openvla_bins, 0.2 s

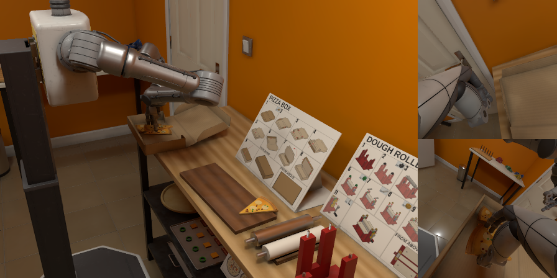R -251 -62 1784, -5 92 38, -37 -37 85, 63, tips 12 8 134, 25 90 135, 7 84 135, -11 45 64. L -162 -250 2009, 14 93 33, -76 32 -57, 0, tips 22 -47 87, 18 -52 135, 7 -48 81, -11 -43 71. Base. Camera 810, 0 -90 -44

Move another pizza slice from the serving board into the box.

123 145 140 139 132 125 119 128 128 128 128 128 128 128 128 128 128 128 128 128 128 128 128 128 128 0 128 128 128 128 128 128 128 128 128 128 128 128 128 128 128
